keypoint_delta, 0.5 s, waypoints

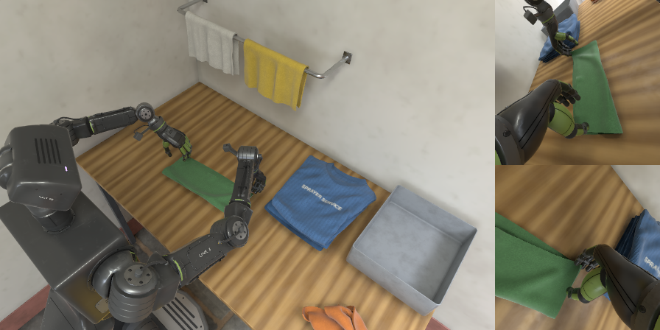R -8 1076 778, -29 89 -35, 56 45 70, 50, tips 15 15 125, 22 79 126, 4 80 125, -13 80 122, -27 82 110. L -290 1036 924, 0 100 -1, -95 1 30, 51, tips 15 -14 124, 21 -80 125, 4 -80 126, -12 -80 121, -28 -82 109. Base. Camera 1924, 0 76 65, 100 0 0

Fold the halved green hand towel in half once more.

R500500500497498497502502503t500500500i500500500m500500500r500500500l500500500 L501557500506501524492501477t500500500i500499500m500500500r500499500l500499500 B500500500
